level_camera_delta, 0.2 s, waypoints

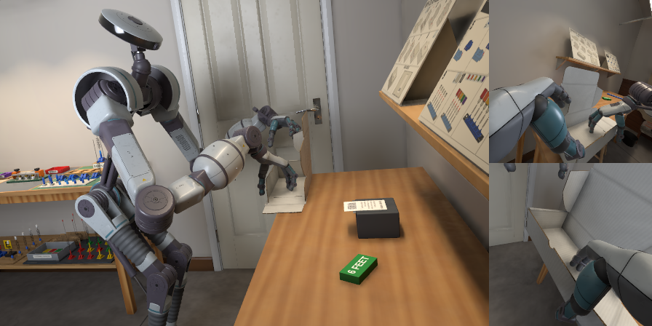R 64 469 1501, -6 100 5, 94 4 35, 98, tips 21 -2 153, 30 118 154, 6 115 154. L 124 322 1749, -21 60 -77, -81 34 48, 99, tips 21 2 153, 30 -118 155, 6 -117 155. Base. Camera 495, -3 23 97, 99 13 0

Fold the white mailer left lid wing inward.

R498517499500500508505t500500500i500500499m500510502 L484507499519504496500t500500500i500500500 B500500500
